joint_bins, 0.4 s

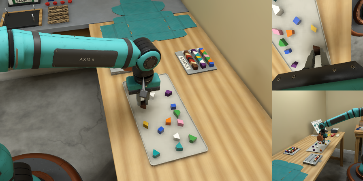R joints 12 -3 114 0 70 -78, 591 -111 62, -1 0 -100, -91 41 1, 18. Camera 215 -580 758, 41 55 -73, 80 -60 0

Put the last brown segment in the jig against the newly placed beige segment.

93 136 116 133 140 160 30
